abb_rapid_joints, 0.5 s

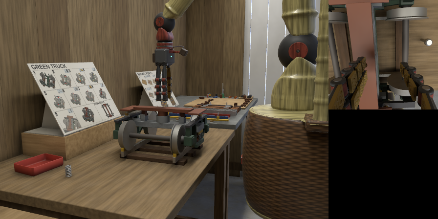R joints 5 4 28 105 -1 43 -4, 514 -43 226, 0 -1 -100, 0 -100 1, 60. Torso joints 255. Base. Camera 62 1103 364, 37 -92 -16, -93 -37 -1
MoveAbsJ [4.9,3.6,28.4,104.7,-0.8,43.1,-4.1], vmax, fine, tool0;
g_MoveTo 59.6;
Set_torso [255.0];
Set_base [0.0,0.0,0.0];

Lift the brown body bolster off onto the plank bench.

MoveAbsJ [0.7,3.6,29.1,105.5,0.1,41.9,-0.5], vmax, fine, tool0;
Set_base [0.0,-0.1,0.0];
